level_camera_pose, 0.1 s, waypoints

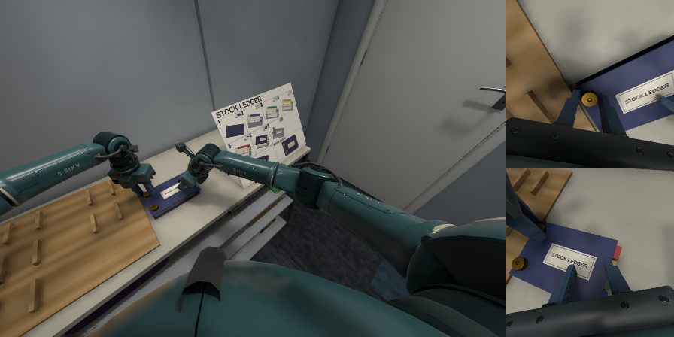R -255 479 416, -61 76 20, 31 0 95, 44. L -377 479 364, -1 100 -1, 100 1 2, 32. Base. Camera 521, 0 70 71, 100 0 0
R436620354439576520531500595044 L406620341499600499600501502032 B500500500

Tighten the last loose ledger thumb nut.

R436620354439576521532500595044 L406620341498600500575502567033
